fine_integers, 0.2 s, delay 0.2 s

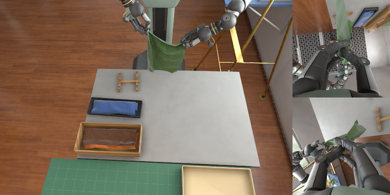R 598 -49 1151, 23 50 -83, -17 -82 -54, 0, tips 0 0 143, 23 -8 143, 0 12 151, -23 -5 143. L 573 149 1048, 12 -84 -52, 98 2 20, 0, tips 0 6 144, 23 8 143, 0 -8 150, -23 4 143. Base. Camera 1451 35 1870, -54 -7 -84, -7 100 -4
59789,-4931,115147,-25531,3102,-2395,0,0,22,14260,2303,-760,14286,0,1180,15071,-2303,-453,14299,57261,14898,104848,16243,14829,-6909,0,0,562,14403,2303,790,14276,0,-795,14951,-2303,360,14311,0,0,0

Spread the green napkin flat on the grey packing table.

59204,-4878,114040,-25185,6687,-1808,12,0,1061,13673,2303,-716,14285,0,-883,14195,-2303,-456,14303,57044,16098,105985,16937,15546,-5592,0,0,-823,13708,2303,827,14254,0,855,14246,-2303,376,14345,20,-12,0
